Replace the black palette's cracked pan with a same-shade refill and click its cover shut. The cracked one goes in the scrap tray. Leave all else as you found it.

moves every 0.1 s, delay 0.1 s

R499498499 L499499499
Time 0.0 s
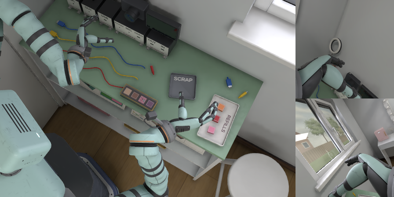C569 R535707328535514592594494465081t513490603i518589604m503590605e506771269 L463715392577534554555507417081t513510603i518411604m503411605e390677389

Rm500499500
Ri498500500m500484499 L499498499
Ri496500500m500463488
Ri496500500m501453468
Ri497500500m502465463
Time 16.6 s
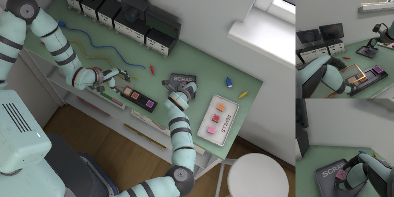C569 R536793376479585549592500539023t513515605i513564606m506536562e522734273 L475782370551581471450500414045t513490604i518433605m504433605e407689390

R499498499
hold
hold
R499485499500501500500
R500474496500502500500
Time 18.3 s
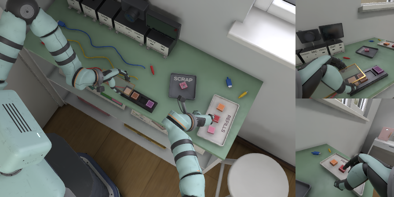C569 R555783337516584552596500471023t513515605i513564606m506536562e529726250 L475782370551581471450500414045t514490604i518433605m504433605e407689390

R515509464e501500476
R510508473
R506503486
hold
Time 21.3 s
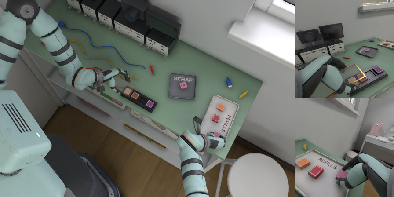C569 R566793323520584551593500462012t513522604i513555605m506537556e529729241 L475782370551581471450500414045t513490604i518433605m504433605e407689390

R495477501
R483475508500498500500
R470477515500494500500m500501498
R468486516500489500500
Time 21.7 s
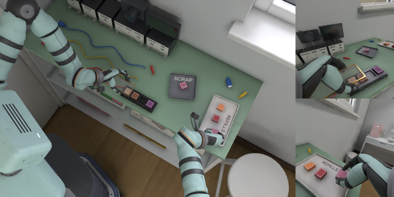C569 R559784327518584552594500466012t513522604i513555605m506537554e529725241 L475782370551581471450500414045t513490604i518433605m504433605e407689390

R473494514500484500500
R475498512500482500500 Lm500509497
R475498512500481500500
R476498512500481500500
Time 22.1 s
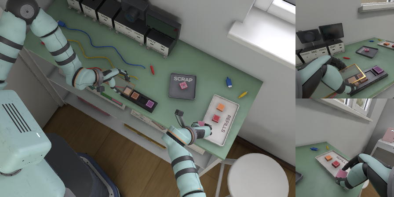C569 R547783333505584554600500492012t513522604i513555605m506538553e529725240 L475782370551581471450500414045t513490604i518433605m504433605e407689390

R476498512500481500500
R476498513500481501500
R476498513500482501500e500499504
R476498512501482500500e500497504
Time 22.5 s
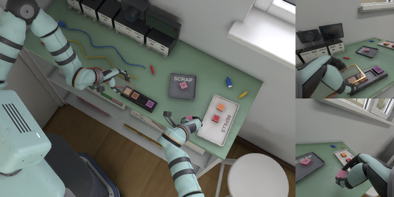C569 R536783339489584553598500520012t513522604i513555605m506538553e529725240 L475782370551581471450500413045t513491604i518433605m504433605e407689390

R475499512501481500500
R475499512500481500500
R476498513500482501500
R476498513500482501500
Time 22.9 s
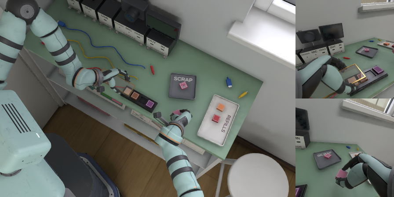C569 R527783343476584549590500544012t513522604i513555605m506538553e529724241 L475782370551581471450500414045t513491604i518433605m504433605e407689390

R475498513500481500500
R475498513500481500500t502512497
R476498513500482500500
R476498513500482500500e499491519
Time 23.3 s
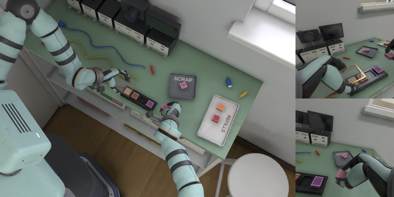C569 R514783350462584538572500570012t513522604i513555606m506538553e529723247 L475782370551581471450500413045t513491604i518433605m504433605e407689390

R474499514500482501500e499489521
R471502515500485501500e498495523
R468506516500488500500e496503526
R471507514e496510522
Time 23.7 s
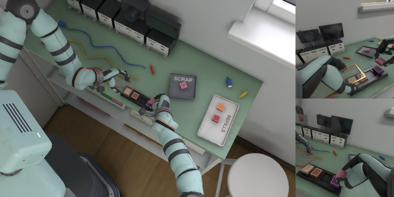C569 R503784355454584529555501583012t513522604i513555606m506538553e529720254 L475782370551581471450500413045t513491604i518433605m504433605e407689390

R477507510501498500500e496514516
R487504505e498510509
R495500501
hold
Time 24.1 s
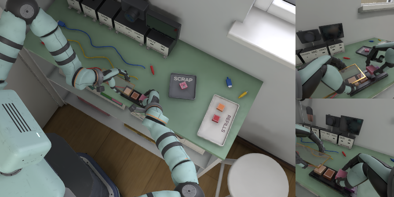C569 R495787359453584528552500586012t513522604i513555606m506538553e527725261 L475782370551581471450500414045t513491604i518433605m504433605e407689390

hold
R498502500
R497505501499499500500
R497506501
